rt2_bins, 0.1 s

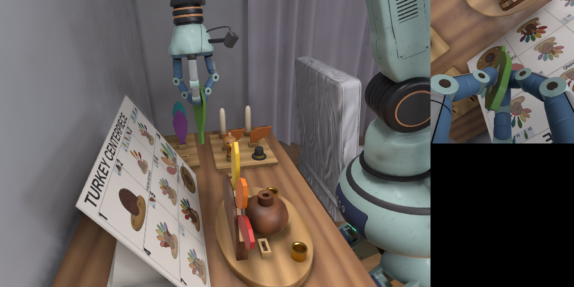R 413 -35 277, -1 14 -99, 89 45 5, 3, tips 0 -13 146, 6 4 144, -7 4 144. Base. Camera 427 559 481, -7 -88 -47, -99 11 -6

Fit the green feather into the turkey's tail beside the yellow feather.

0 122 140 127 131 131 114 255 128 128 128 128 128 128 128 128 128 128 128 128
